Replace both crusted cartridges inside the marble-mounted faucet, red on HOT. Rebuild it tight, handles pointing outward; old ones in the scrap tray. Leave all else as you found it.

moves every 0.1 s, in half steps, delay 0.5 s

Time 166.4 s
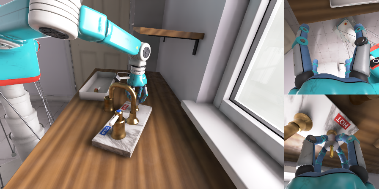C526 R500572391500600500540500591029t500479622i521500622m500521622r479500622e453494340 L395517506500600500567501425126t500573623i573500623m500427623r427500623e334476542

R499496498500610500500
R500496500500612500500
R499496498502610499500
R499496498502610499500
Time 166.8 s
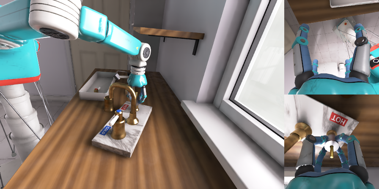C526 R500572391500600500577500564028t500480622i520500622m500521622r479500622e453494340 L394517506500600500567501425126t500573623i573500623m500427623r427500623e334476542

R499496498500610500500
R499496498500610500500
R499496498502610499500
R499496498502610499500
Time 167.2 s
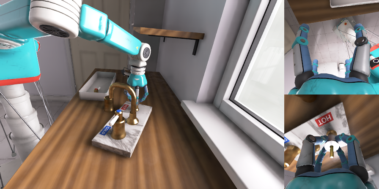C526 R500572391500600500600500496028t500480622i520500622m500521622r479500622e454493341 L394517506500600500567501425126t500573623i573500623m500427623r427500623e334476542

R499496498500610500500e500492503
R499496498500610500500
R499494498502600499500
R498494497502584499500
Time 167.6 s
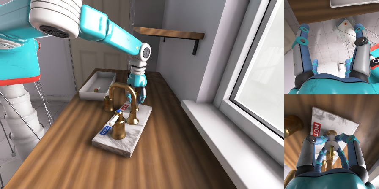C526 R501572391500600500565500424028t500480622i520500622m500521622r479500622e454494341 L395517506500600500567501425126t500573623i573500623m500427623r427500623e334476542

R499496498500550500500
hold
R499494498500502500500
hold
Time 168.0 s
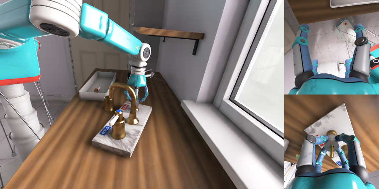C526 R501572391500600500488500401028t500480622i520500622m500521622r479500622e454493341 L395517506500600500567501425126t500573623i573500623m500427623r427500623e334476542

Rt500520489i472500483m500471482r528500483
Rt500507497i489500496m500489496r511500496
R499494498500496500500t500499500i501500500m500501500r499500500
R497494500500490500500t500498500i502500500m500502500r498500500
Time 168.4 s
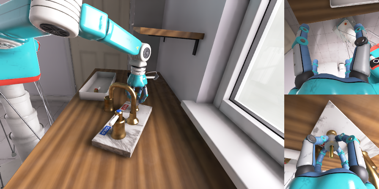C526 R501572391500600500458500409028t500480622i520500622m500521622r479500622e454493341 L395517506500600500567501425126t500573623i573500623m500427623r427500623e334476542

R497496500500480500500t500497500i503500500m500503500r498500500
R499496498500458500500t500497500i503500500m500503500r497500500
R499498498500434500500
R499498498500412500500i502500500m500502500
R499498498500398500500t500498500i502500500m500502500r498500500
R497498500500392500500t500498500i503500500m500502500r498500500e500494503
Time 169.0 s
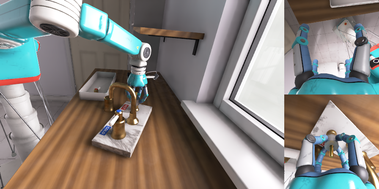C526 R501572391500600500461500408033t500477623i523500623m500523623r477500623e454493341 L395517506500600500567501425126t500573623i573500623m500427623r427500623e334476542

R497498500500390500500t500498500
R500496500500390500500
R499498498500390500500m500501500
R499498498500390500500t500499500r499500500
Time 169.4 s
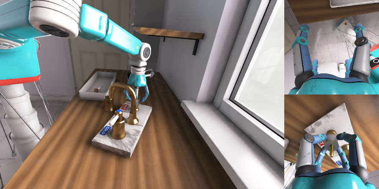C526 R501572391500600500508500400038t500474623i526500623m500526623r474500623e454493341 L395517506500600500567501425126t500573623i573500623m500427623r427500623e334476542

R499496498500390500500
R499496498500390500500
R499498498500390500500
R500498500499390498500
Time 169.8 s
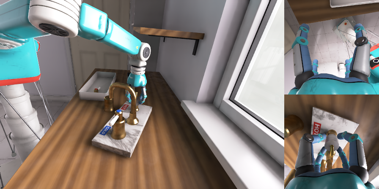C526 R501572391500600500579500438042t500472623i528500623m500528623r472500623e453493341 L394517506500600500567501425126t500573623i573500623m500427623r427500623e334476542

R500498500499392498500t500503500i497500500m500496500r503500500e502500503
R497498500498406501500t500511500i489500500m500489500r511500500
R497496500498424501500m500489500
R499496498500456500500t500502500i495500499m500495499r504500499
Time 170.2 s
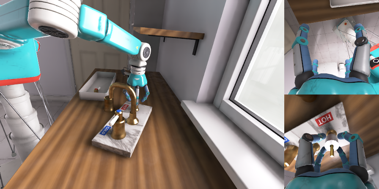C526 R501572391500600500598500517044t500472623i528500623m500529623r472500623e453494340 L394517506500600500567501425126t500573623i573500623m500427623r427500623e334476542

Rt500511494i482500491m500481490r518500491
R499500498t500522486i469500479m500467478r531500479
R499500498500506500500t500526483i464500473m500463472r536500473
R499498498500536500500r535500475
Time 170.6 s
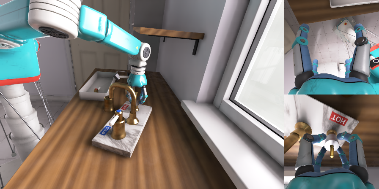C526 R501572391500600500557500582037t500475623i526500623m500525623r474500623e453494340 L394517506500600500567501425126t500573623i573500623m500427623r427500623e334476542

R499496498500570500500i465500475
R499496498500592500500m500464474
R499496498500604500500e500492503
R499496498502610499500
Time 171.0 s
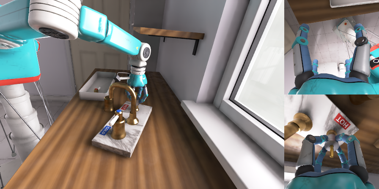C526 R501572391500600500540500591029t500479622i521500622m500521623r479500622e453494340 L395517506500600500567501425126t500573623i573500623m500427623r427500623e334476542

R499496498502610499500
R499496498500610500500
R499496498500612500500
R499496498502610499500
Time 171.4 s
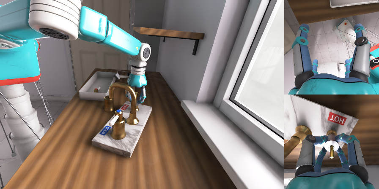C526 R500572391500600500577500564028t500480622i521500622m500521622r479500622e453495340 L395517506500600500567501425126t500573623i573500623m500427623r427500623e334476542

R499496498502610499500
R499496498500610500500e501494504
R499496498500610500500
R499496498502610499500
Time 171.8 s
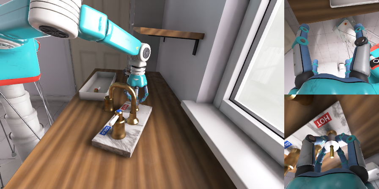C526 R500572391500600500597500476028t500480622i521500622m500521622r479500622e454494341 L395517506500600500567501425126t500573623i573500623m500427623r427500623e334476542

R499496498502608499500
R499496498500600500500
R499496498500584500500
R499494498500550500500
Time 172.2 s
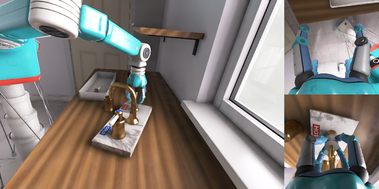C526 R501572391500600500547500412028t500479622i521500622m500521622r479500622e454493341 L395517506500600500567501425126t500573623i573500623m500427623r427500623e334476542

R499494498502518499500
hold
hold
R499494498500498500500t500519490i472500483m500471482r528500484
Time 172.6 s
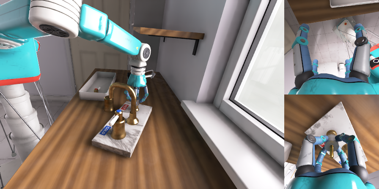C526 R501572391500600500479500402028t500479622i521500622m500521622r479500622e454493341 L395517506500600500567501425126t500573623i573500623m500427623r427500623e334476542

R499494498500496500500t500507497i489500496m500489496r510500496
R499494498500490500500t500499500i501500500m500501500r499500500
R499496498500480500500t500498500i502500500m500502500r498500500
R499496498500460500500t500497500i503500500m500503500r498500500
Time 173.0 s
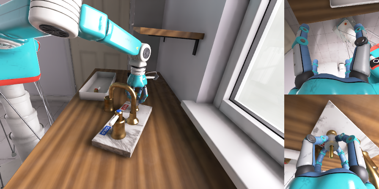C526 R501572391500600500458500409028t500479622i521500622m500521622r479500622e453493341 L395517506500600500567501425126t500573623i573500623m500427623r427500623e334476542

R499496498500438500500r498500500e500494503
R497498500500416500500m500502500
R497498500499398498500
R498498497499392498500i502500500m500502500r499500500
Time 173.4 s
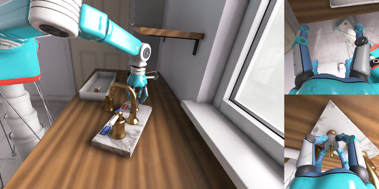C526 R501572391500600500463500407032t500477622i522500623m500523623r477500622e454493341 L394517506500600500567501425126t500573623i573500623m500427623r427500623e334476542

R499496498500390500500t500498500i503500500m500502500r498500500
R499498498498390501500m500502500r497500500
R500498500498390501500t500497501r498500501
R500498500500390500500i502500501m500502501r498500501
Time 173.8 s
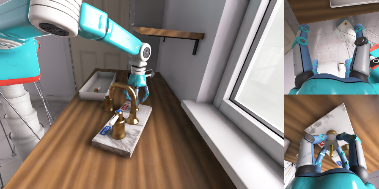C526 R501572391500600500506500400037t500475622i525500623m500525623r475500622e454493341 L394517506500600500567501425126t500573623i573500623m500427623r427500623e334476542

R500496500500390500500e500494503
R499496498500390500500m500501500
R498496501500390500500
R498500497498390501500
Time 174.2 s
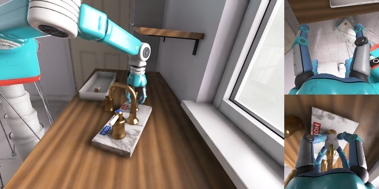C526 R500572391500600500577500437040t500474622i527500623m500527623r473500622e453494340 L394517506500600500567501425126t500573623i573500623m500427623r427500623e334476542

R499498498500392500500t500504500i495500500m500495500r505500500
R500498500500408500500t500512500i488500500m500488500r512500500
R498496501500428500500t500508498i488500496m500489497r511500496
R497496500500458500500t500501500i497500500m500498500r503500500
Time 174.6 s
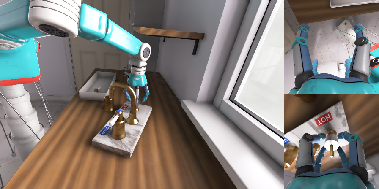C526 R501572391500600500597500526043t500472623i529500623m500529623r472500623e453493340 L394517506500600500567501425126t500573623i573500623m500427623r427500623e334476542

R499498498t500509496i487500495m500488495r513500495
Rt500521490i472500485m500472485r528500485
R499498498500506500500t500530482i460500471m500461472r539500472
R499498498500534500500t500529481i460500470m500461471r539500471
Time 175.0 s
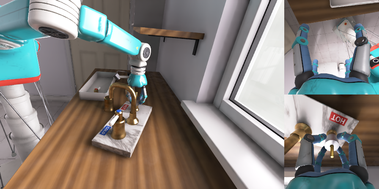C526 R501572391500600500559500580035t500476623i525500624m500525623r475500624e453494340 L394517506500600500567501425126t500573623i573500623m500427623r427500623e334476542

R499498498500566500500
R499498498500590500500
R499496498500604500500t500528482e500490503
R500496500500610500500
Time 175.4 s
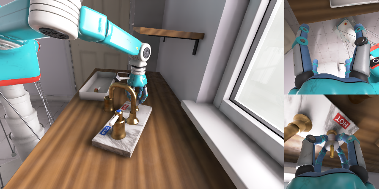C526 R501572391500600500543500590030t500478623i522500624m500522623r478500623e453494340 L394517506500600500567501425126t500573623i573500623m500427623r427500623e334476542

R500496500502610499500
R499496498502610499500
R500496500500610500500
R500496500500610500500
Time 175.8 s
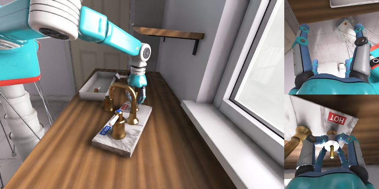C526 R501572391500600500578500563029t500479622i521500623m500521623r479500623e453495340 L394517506500600500567501425126t500573623i573500623m500427623r427500623e334476542

R499496498502612499500
R499496498502612499500
R499496498500612500500e501494504
R499496498500612500500
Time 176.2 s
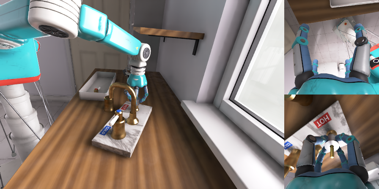C526 R500572391500600500599500485029t500479622i521500623m500521623r479500623e453494340 L394517506500600500567501425126t500573623i573500623m500427623r427500623e334476542

R499496498500610500500
R499496498500602500500
R499496498502586499500
R499496498502554499500
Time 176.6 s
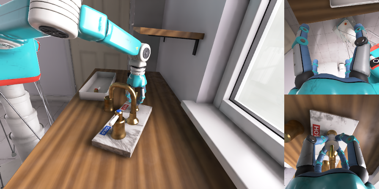C526 R500572391500600500555500417028t500480622i521500623m500521623r480500623e453494340 L394517506500600500567501425126t500573623i573500623m500427623r427500623e334476542

Rt500524484m500459470r535500473
Ri460500469m500459469
hold
Rt500520488i467500479m500467479r529500481
